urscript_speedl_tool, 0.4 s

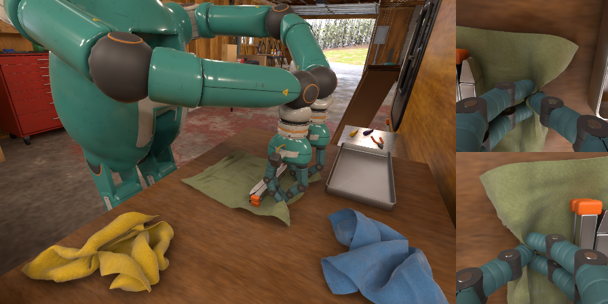R 134 313 465, -1 100 0, -85 0 52, 0, tips 0 -7 145, 12 3 146, -12 4 146. L 206 311 559, 0 100 -1, 85 0 -52, 0, tips 0 5 146, 12 -6 147, -12 -5 147. Base. Camera 1138, 1 41 91, 100 -3 0

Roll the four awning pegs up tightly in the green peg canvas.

speedl(in_tool([0.002, 0.025, -0.037, 0.00, 0.00, 0.00]), a=5) # right
rq_move(255) # right
set_thumb([0.000, 0.000, 0.000]) # right
set_index([0.000, 0.000, 0.000]) # right
set_middle([0.000, 0.000, 0.000]) # right
speedl(in_tool([0.000, -0.030, -0.044, 0.00, 0.00, 0.00]), a=5) # left
rq_move(255) # left
set_thumb([0.000, 0.000, 0.000]) # left
set_index([0.000, 0.000, 0.000]) # left
set_middle([0.000, 0.000, 0.000]) # left
set_base([0.000, 0.000, 0.000])
